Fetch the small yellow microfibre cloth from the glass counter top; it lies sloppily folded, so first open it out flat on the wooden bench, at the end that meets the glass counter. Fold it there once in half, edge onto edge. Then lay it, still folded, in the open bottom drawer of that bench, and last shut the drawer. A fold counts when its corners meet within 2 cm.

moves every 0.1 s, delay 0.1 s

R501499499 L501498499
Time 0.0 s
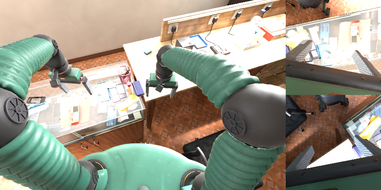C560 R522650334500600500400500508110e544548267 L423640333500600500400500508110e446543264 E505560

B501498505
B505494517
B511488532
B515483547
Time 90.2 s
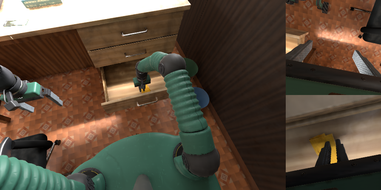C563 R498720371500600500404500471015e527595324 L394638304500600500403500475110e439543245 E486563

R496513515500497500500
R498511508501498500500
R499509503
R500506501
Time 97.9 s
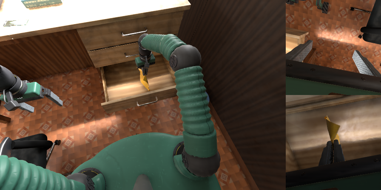C563 R506686383500600500405500468005e535582320 L394638304500600500403500475110e439543245 E486563

R531512509
R523515507500501500500
R514518504501501499500
R503520500502500497500
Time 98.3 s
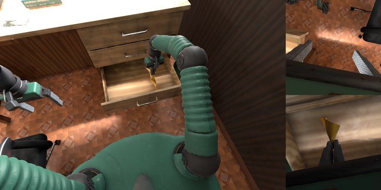C563 R519693387499600499405499469005e541587324 L394638304500600500403500475110e439542245 E486563

R493521497502500495500
R484520495503500492500
R479519493504500490500
R477519492504500488500
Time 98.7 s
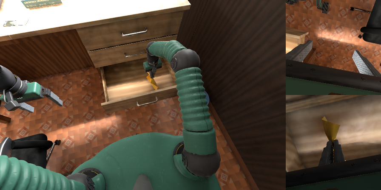C563 R516701387506600501405506469005e535590324 L394638303500600500403500475110e439542245 E486563

R477520491504500487495
R477522492505500487500
R477522493505500488500
R479522493504500489500
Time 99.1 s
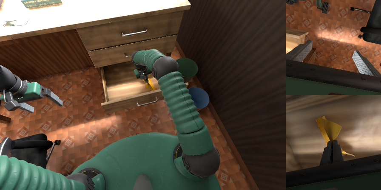C563 R506712383526596508408527470002e515601321 L394638304500600500403500475110e439542245 E486563

R481520493503500492500
R484519494502500495500
R486517495501500498515
R488514495500499500505
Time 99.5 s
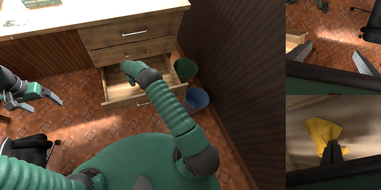C563 R498721381536593511412537472002e507613319 L394638304500600500403500475110e439543245 E486563

R491510496500499501508
R495505498
R498502499501500500506
R499498499
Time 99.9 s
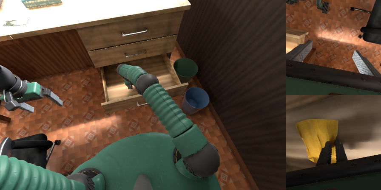C563 R495725380535593511412537471013e506616318 L394638304500600500403500475110e439543245 E486563

R499493499
R498486499500500501500
R499480499499500502500
R505474499498500504500
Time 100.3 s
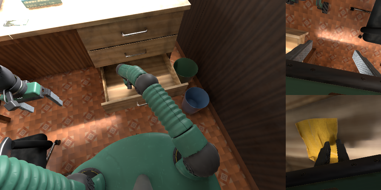C563 R494723380535593512412537471018e505614318 L394638304500600500403500475110e439542245 E486563

R513471500497500508503
R523469503496500513500
R531469504495501516500
R536469505494501517500
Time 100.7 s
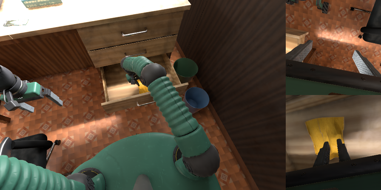C563 R498712380525597508408526470021e513599320 L395639304500600500403500475110e439543245 E486563

R534471504494500516503
R526477503495500513500
R517485502497500509500
R509492501
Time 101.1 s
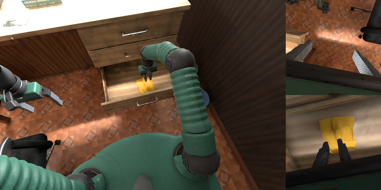C563 R511701382504600501405504469024e533586322 L394638304500600500403500475110e439543245 E486563

R503497500499500502500
hold
hold
hold
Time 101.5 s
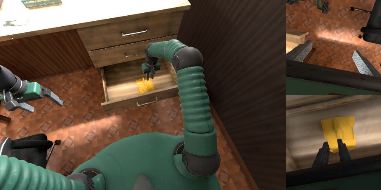C563 R513699382499600500405499469024e537586323 L394638304500600500403500475110e439543245 E486563

R501500499e503504501 L501501499
R501507499e503511501 L501507499e499509501
R500516499e501519501 L500516499e499517501
R500522500e499524501 L500522500e499522502
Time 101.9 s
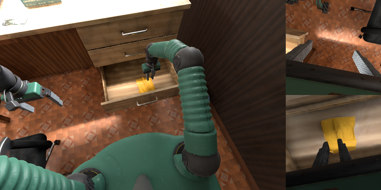C563 R513699382499600500405499469024e538586323 L394639303500600500403500475110e439543245 E486563

R500523500e499525501 L500523500e499523502
R500519499e500523500 L501519499e499522501
R500512499e500516500 L501512499e500517500
Re500508500
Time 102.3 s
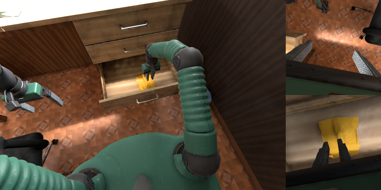C563 R513699382499600500405499469024e538585323 L394639303500600500403500475110e439542245 E486563

hold
hold
hold
hold
R499501504500497499497 L500499499
